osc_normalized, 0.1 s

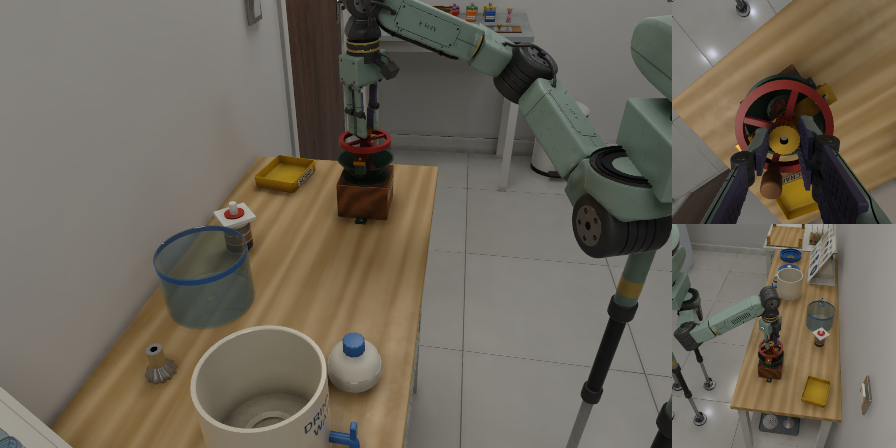R 665 -249 199, -1 0 -100, 65 76 0, 28. Base. Camera 573 771 623, 13 -83 -55, -99 -13 -5

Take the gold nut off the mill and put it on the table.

[0.001, 0.000, 0.007, -0.002, 0.001, 0.336, 0.70, 0.000, 0.000, 0.000]
